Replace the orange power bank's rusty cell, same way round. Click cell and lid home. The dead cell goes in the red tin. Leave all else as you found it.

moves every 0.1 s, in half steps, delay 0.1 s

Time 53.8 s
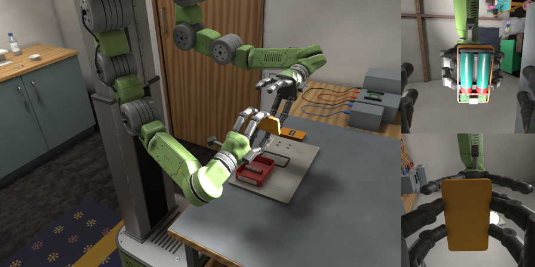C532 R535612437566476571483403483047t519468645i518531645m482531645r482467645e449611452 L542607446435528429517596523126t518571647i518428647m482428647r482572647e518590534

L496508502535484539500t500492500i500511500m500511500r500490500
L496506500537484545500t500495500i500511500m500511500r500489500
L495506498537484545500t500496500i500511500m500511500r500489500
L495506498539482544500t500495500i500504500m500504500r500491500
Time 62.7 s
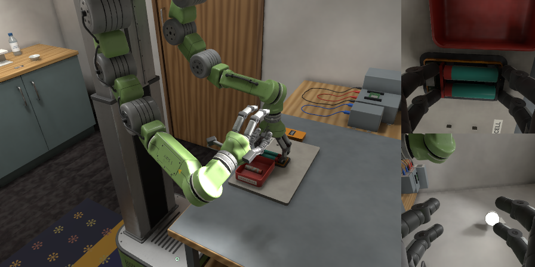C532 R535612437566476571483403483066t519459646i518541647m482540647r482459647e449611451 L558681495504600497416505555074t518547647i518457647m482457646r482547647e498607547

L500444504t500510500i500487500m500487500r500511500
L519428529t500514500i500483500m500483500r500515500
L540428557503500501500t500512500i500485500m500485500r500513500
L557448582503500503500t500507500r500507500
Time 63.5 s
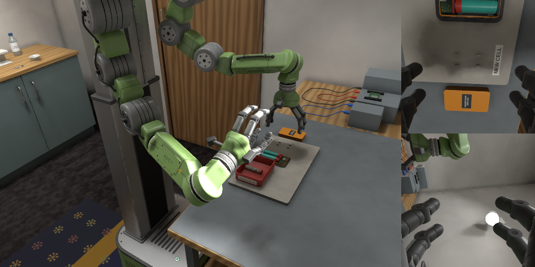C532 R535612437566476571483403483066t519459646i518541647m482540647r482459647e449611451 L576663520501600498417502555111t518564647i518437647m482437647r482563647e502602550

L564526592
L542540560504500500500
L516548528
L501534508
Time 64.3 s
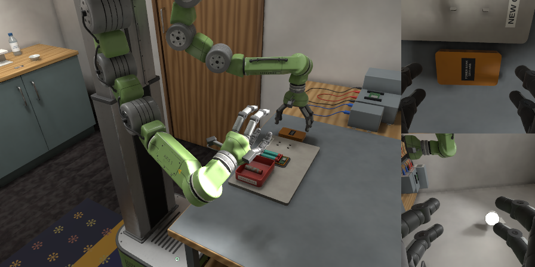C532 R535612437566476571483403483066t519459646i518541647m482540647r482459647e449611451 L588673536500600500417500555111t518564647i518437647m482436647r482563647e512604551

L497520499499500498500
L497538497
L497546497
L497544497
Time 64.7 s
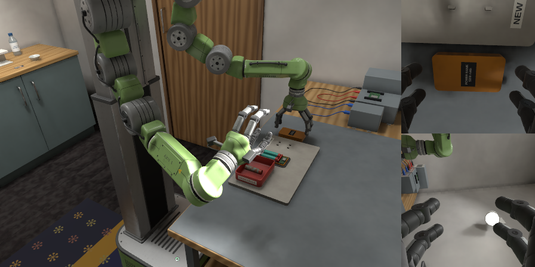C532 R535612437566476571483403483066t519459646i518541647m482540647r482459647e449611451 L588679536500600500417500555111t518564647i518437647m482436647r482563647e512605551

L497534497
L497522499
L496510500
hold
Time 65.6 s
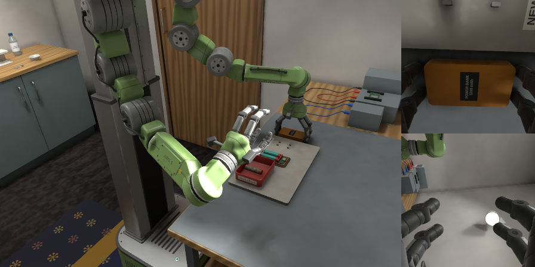C532 R535612437566476571483403483066t519459646i518541647m482540647r482459647e449611451 L588685536500600500417500555106t518561647i518439647m482439647r482562647e512607551

Li500504500m500505500r500496500
Lt500498500i500504500m500505500r500496500
Lt500503500i500504500m500501500r500496500
Lt500492501i500514501m500515501r500486501
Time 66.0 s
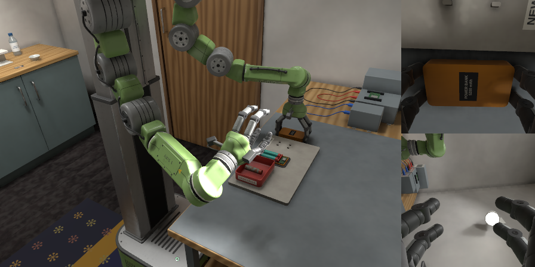C532 R535612437566476571483403483066t519459646i518541647m482540647r482459647e449611451 L588685536500600500417500555101t518559647i518442647m482442646r482559647e512607551

Lt500467499i500546495m500548494r500453495
Lt500447490i500572477m500573476r500426477
Lt500441485i500579467m500579466r500419467
hold
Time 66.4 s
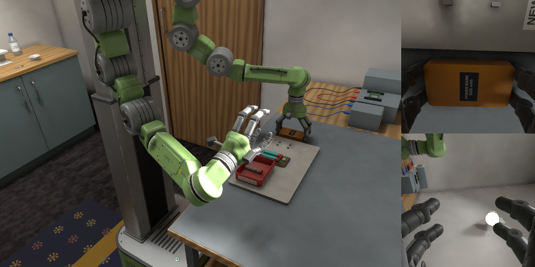C532 R535612437566476571483403483066t519459646i518541647m482540647r482459647e449611451 L588685536500600500417500555095t518556647i518445647m482445647r482557647e512607551

hold
Lt501444486
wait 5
L497498499
hold
hold
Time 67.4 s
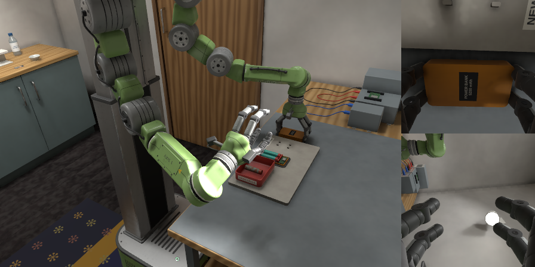C532 R535612437566476571483403483066t519459646i518541647m482540647r482459647e449611451 L588685536500600500417500555095t519556647i518444647m482445647r482556647e512607551

hold
L496472500
L495440498
Re501498506 L490414487e496486502
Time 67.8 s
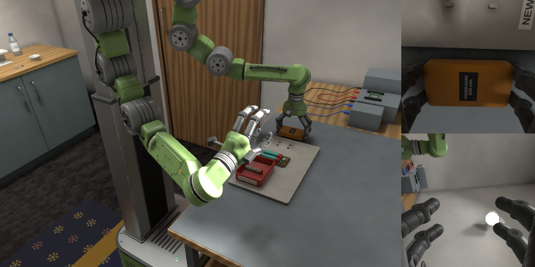C532 R536612437566476571483403483066t519459646i518541647m482540647r482459647e449611451 L588679536501600500417501555095t519556647i518444647m482445647r482556647e511606551

L479402472
L461416445
L444442417
L433470401
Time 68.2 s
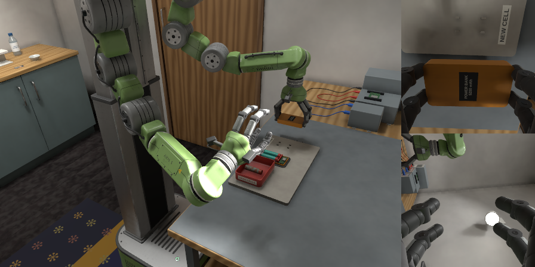C532 R535612437566476571483403483066t519459646i518541647m482540647r482459647e449611451 L581662525501600500417501555095t519556647i518444647m482445647r482556647e506601550

L430488395
L430502393
L431516397498500501500
L438540412
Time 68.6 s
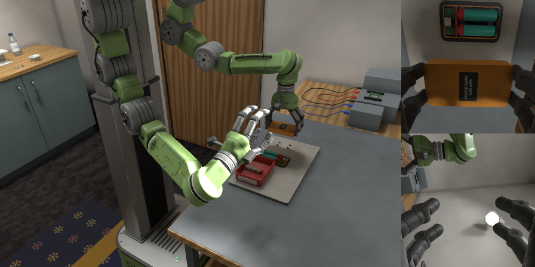C532 R535612437566476571483403483066t519459646i518541647m482540647r482459647e449611451 L566661503501600500417501555095t519556647i518444647m482445647r482556647e502600546

L451560427
L471564458
L488556483
L496534495
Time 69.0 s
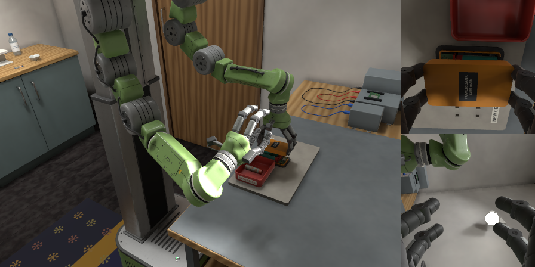C532 R535612437566476571483403483066t519459646i518541647m482540647r482459647e449611451 L560673493501600500416500555095t519556647i518444647m482445647r482556647e502603543

L497512499
hold
hold
L495508498500502500500
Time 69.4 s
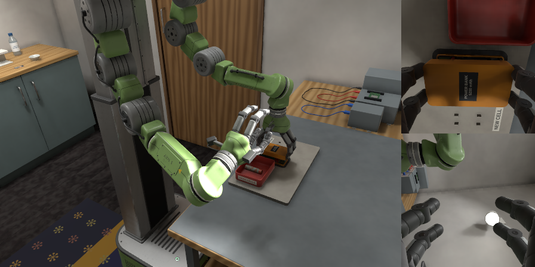C532 R535612437566476571483403483066t519459646i518541647m482540647r482459647e449611451 L560675493501600500417501555095t519556647i518444647m482445647r482556647e502604543

L493518499
L494522501
L496520500
L497516499
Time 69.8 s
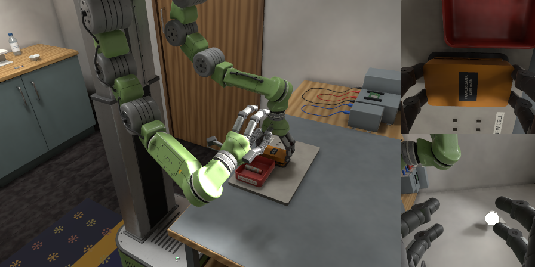C532 R535612437566476571483403483066t519459646i518541647m482540647r482459647e449611451 L559679493500600500417500556095t519556647i518444647m482445647r482556647e501605543

L497514499
L498516501
L497514499
L497514499
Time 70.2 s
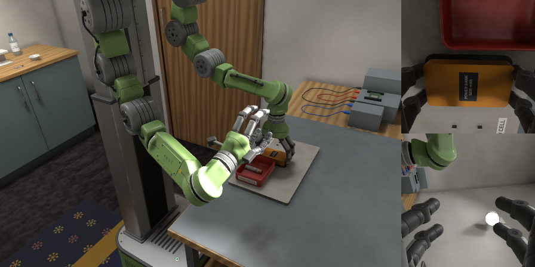C532 R535612437566476571483403483066t519459646i518541647m482540647r482459647e449611451 L560681493501600500417501556095t519556647i518444647m482445647r482556647e502606543

L496520500
L496526500i501579467m501579466r501421468
L497528499
L496528500
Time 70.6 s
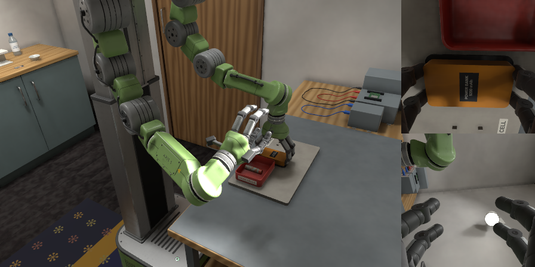C532 R535612437566476571482403483066t519459646i518541647m482540647r482459647e449610451 L560681493501600500417501556095t519557646i518445647m482445647r482557646e502606543

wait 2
L494524501t500469499i500545494m500545494r500454495
L494520501t500500501i500500501m500500501r500499500
L494516501t500501500i500499500m500499500r500501500
L494510501t500501500i500499500m500499500r500501501
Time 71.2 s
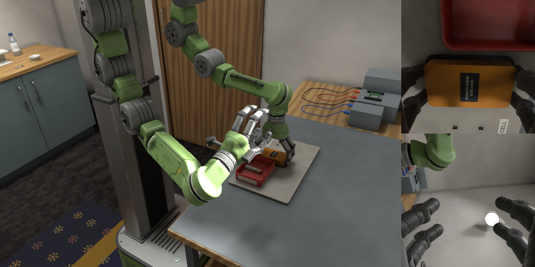C532 R535612437566476571483403483066t519459646i518541647m482540647r482459647e449611451 L560681493501600500417501556097t519558646i518445647m482445647r482558646e502606543

L496500500t500501500i500499500m500499500r500501501
L496492500t500502499i500499500m500499500r500502500
Lt500508499i500492500m500492500r500507500
L496490500t500509500i500488500m500489500r500511500
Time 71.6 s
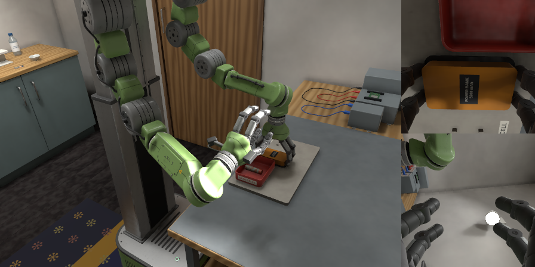C532 R536612437566476571483403483066t519459646i518541647m482540647r482459647e449611451 L560682493500600500417500556104t519561646i518441647m482441646r482561646e502606543

L497468499t500506501i500491500m500491500r500507500
Re501496506 L497442499497500497500t500501501i500497500m500497500r500501500e492494512
L499422503488500483500i500501500r500497500e465498535
Re502508506 L499412507479500468500r500498500e440500557
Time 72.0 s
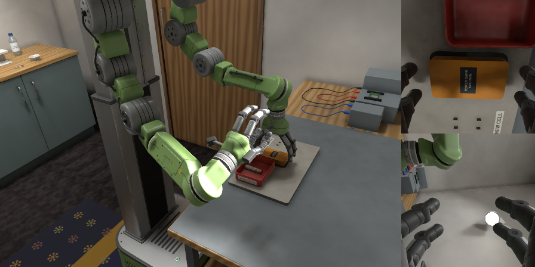C532 R536612437566476571483403483066t519459646i518541647m482540647r482459647e449610451 L560673493503600497417504556121t519569646i518431647m482432646r482569647e498605547

L503418512473500457500
L510430518469500454500
L518442522477500462500
L523458523485500476500
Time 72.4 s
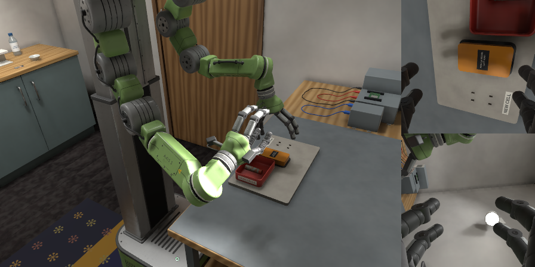C532 R535612437566476571483403483066t519459646i518541647m482540647r482459647e449611451 L562655496532592478424539551119t519568646i518432647m482432646r482567647e483605560

L516480513493500488500
L505496502498500494500
hold
hold
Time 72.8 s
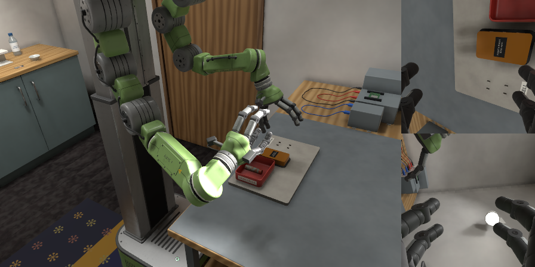C532 R536612437566476571483403483066t519459646i518541647m482540647r482459647e449611451 L566651498539588473427548549119t519568646i518432647m482432646r482567647e481605562

hold
hold
hold
L498504496
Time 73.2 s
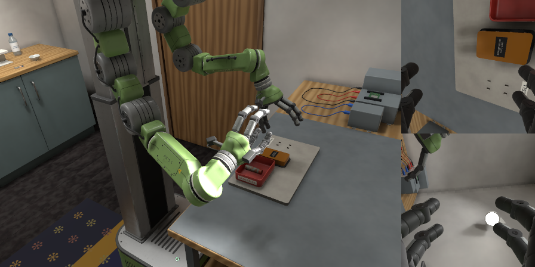C532 R535612437566476571483403483066t519459646i518541647m482540647r482459647e449611451 L565651499539588473427548549119t519568646i518432647m482432646r482567647e481605562

hold
hold
L496500500
hold
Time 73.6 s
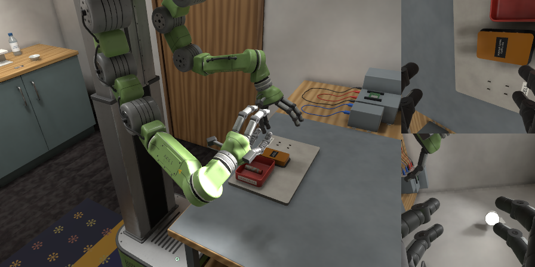C532 R535612437566476571483403483066t519459646i518541647m482540647r482459647e449611451 L566651498539588473427548549119t519568646i518432647m482432646r482567647e481605562

hold
hold
hold
hold
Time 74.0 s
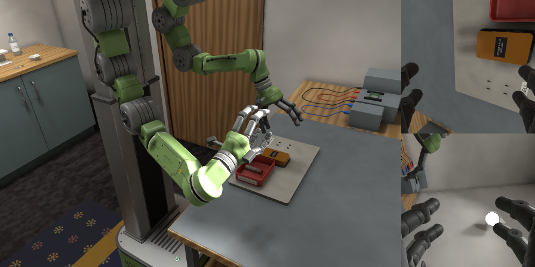C532 R535612437566476571483403483066t519459646i518541647m482540647r482459647e449611451 L565651498539588473427548549119t519568646i518432647m482432646r482567647e481605562

hold
hold
hold
hold
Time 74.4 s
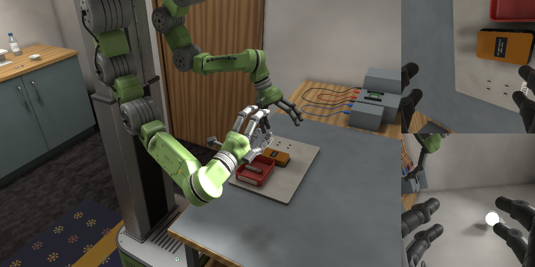C532 R535612437566476571483403483066t519459646i518541647m482540647r482459647e449611451 L565651498539588473427548549119t519568646i518432647m482432646r482567647e481605562

done
